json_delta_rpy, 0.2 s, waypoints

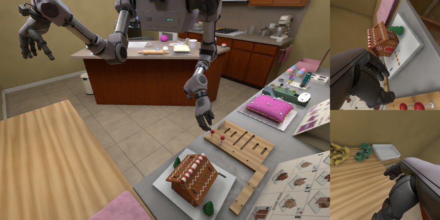R 550 -274 458, 9 2 -100, 24 -97 0, 96, tips 15 -12 123, 26 105 124, 5 106 125, -16 106 122, -40 102 103. L 248 356 131, 1 60 -80, -100 -3 -4, 32, tips 14 -23 125, 23 -70 125, 5 -70 125, -11 -40 66, -27 -38 59. Base. Camera 855 456 630, -71 -40 -57, -48 88 -1

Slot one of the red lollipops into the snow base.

{"right": {"position": {"x": -0.1, "y": -0.1, "z": 0.0}, "rotation": {"roll": -0.1, "pitch": 0.0, "yaw": 0.0}}, "left": {"position": {"x": -35.0, "y": 9.6, "z": -15.9}, "rotation": {"roll": 3.8, "pitch": -0.8, "yaw": 6.7}, "grip": 0.32, "thumb": {"thumb_x": 0.1, "thumb_y": 0.0, "thumb_z": -0.8}, "index": {"index_x": -0.3, "index_y": -0.4, "index_z": 0.8}, "middle": {"middle_x": 0.0, "middle_y": -0.5, "middle_z": -0.1}, "ring": {"ring_x": 0.0, "ring_y": 0.0, "ring_z": 0.1}, "little": {"little_x": -0.1, "little_y": 0.0, "little_z": 0.1}}, "base": {"forward": 0.1, "left": -0.1, "turn_left": 0.0}}
